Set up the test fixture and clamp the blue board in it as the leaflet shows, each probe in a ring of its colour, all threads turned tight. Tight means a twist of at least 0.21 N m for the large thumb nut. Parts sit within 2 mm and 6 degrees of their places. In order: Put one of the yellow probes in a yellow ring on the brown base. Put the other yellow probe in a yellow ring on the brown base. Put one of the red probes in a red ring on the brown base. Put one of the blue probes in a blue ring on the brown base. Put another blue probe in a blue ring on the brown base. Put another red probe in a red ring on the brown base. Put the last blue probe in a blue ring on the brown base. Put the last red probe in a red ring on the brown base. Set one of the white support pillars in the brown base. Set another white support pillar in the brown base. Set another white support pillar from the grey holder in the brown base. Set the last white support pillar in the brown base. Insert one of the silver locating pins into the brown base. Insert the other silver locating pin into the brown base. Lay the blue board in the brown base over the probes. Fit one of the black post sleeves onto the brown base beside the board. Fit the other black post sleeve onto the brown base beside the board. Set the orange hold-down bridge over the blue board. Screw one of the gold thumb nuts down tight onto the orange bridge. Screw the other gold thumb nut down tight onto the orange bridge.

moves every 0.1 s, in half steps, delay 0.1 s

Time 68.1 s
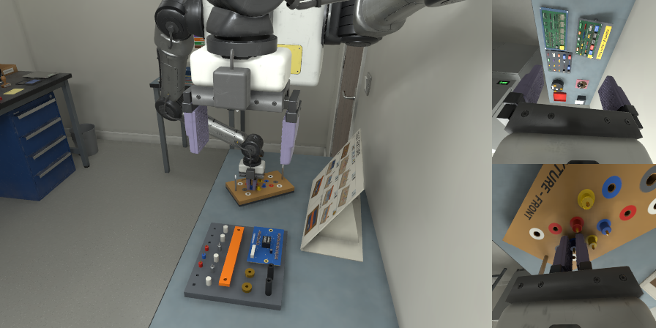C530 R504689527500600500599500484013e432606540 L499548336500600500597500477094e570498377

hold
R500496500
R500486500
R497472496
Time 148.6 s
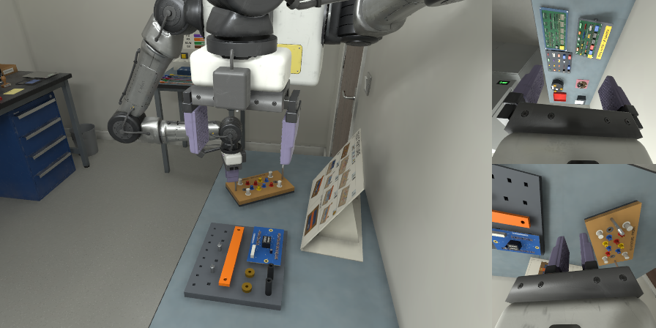C530 R486659494500600500476500597021e404607495 L499548336500600500597500477094e570498376

R481502386500502500500
R482504389
R481510386
R482520389
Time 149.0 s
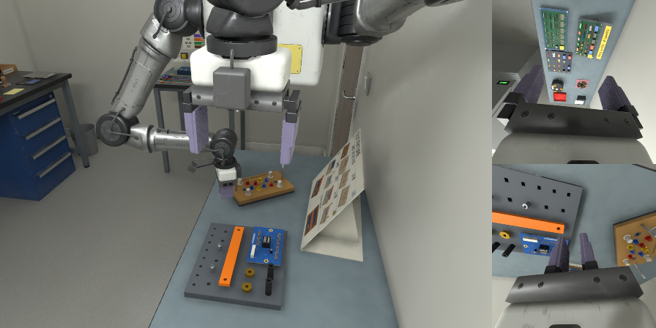C530 R482660470500600500477500597021e402605482 L499548336500600500597500477094e570498376

R484536394e501488442
R486550411
R490562438
R495564468
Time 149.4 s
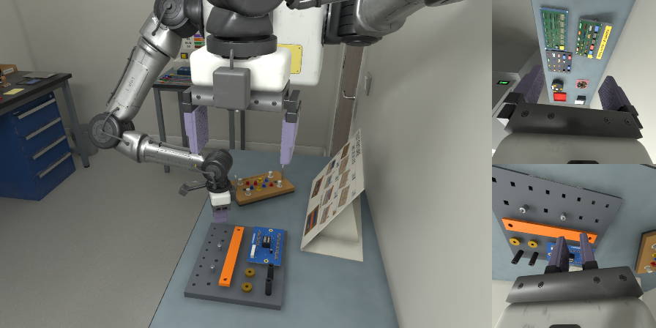C530 R479667448500600500477500597021e402603470 L499548336500600500597500477094e570498376

R499554488
R499540497
R499526502
R499516502
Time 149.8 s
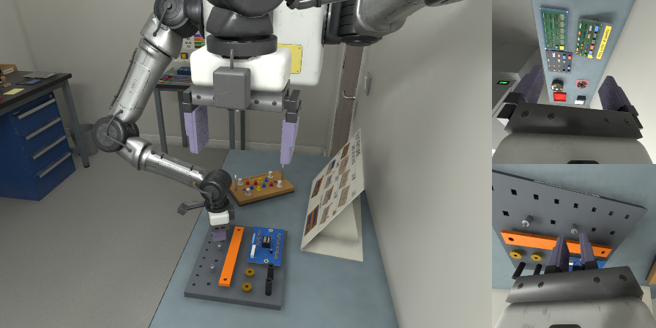C530 R478677444500600500477500597021e406605469 L499548336500600500597500477094e570498376

R500508500
R500504500
hold
hold
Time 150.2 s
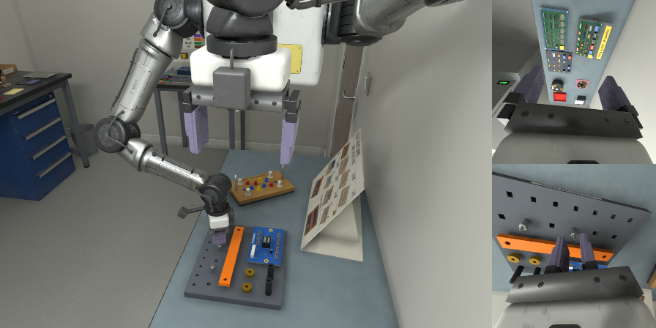C530 R478681444500600500477500597021e406605470 L499548336500600500597500477094e570498376

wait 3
R502504501
R502510501
R502518501
R500524500
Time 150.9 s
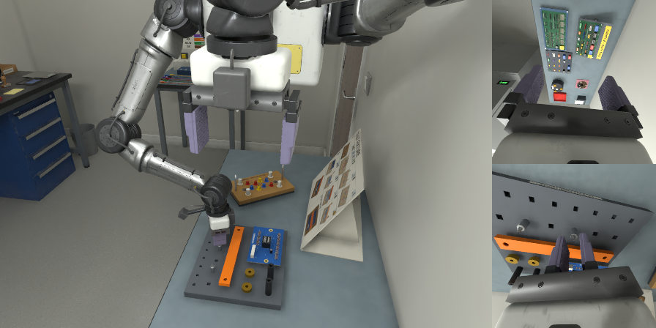C530 R479682444500600500477500597021e407606470 L499548336500600500597500477094e570498376

R500526500
R500526500
R500522500
R502516501
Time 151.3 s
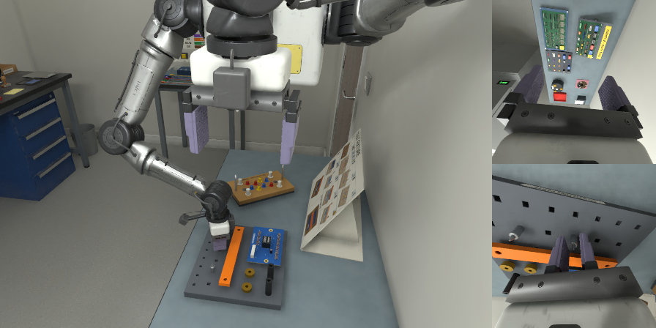C530 R478688444500600500477500597021e409607470 L499548336500600500597500477094e570498376

R500510500
R500506500
hold
R500502500
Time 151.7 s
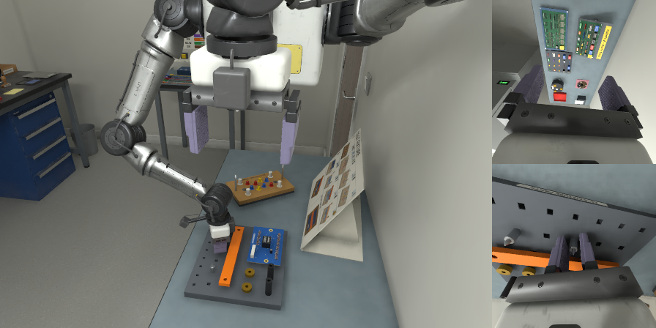C530 R479689444500600500477500597021e410607470 L499548336500600500597500477094e570498376

hold
hold
hold
R500500500500500500485
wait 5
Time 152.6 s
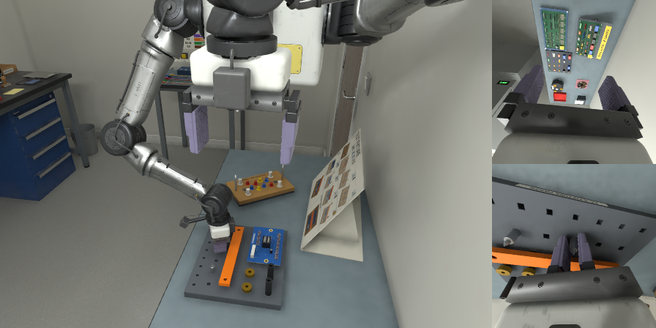C530 R479690444500600500477500597012e410608470 L499548336500600500597500477094e570498376

hold
hold
R500492500
R500480500
R498462499
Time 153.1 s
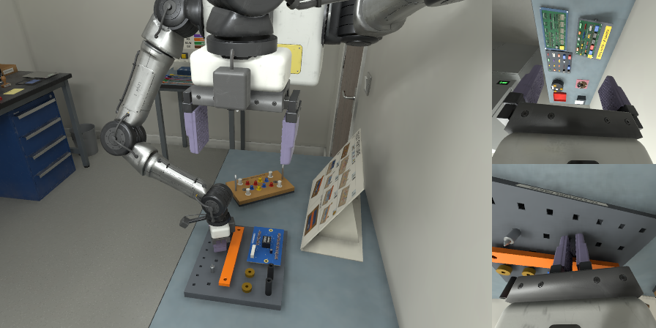C530 R479689444500600500477500597010e410607470 L499548336500600500597500477094e570498376

R500444500
R502426510
R506414528
R513420552
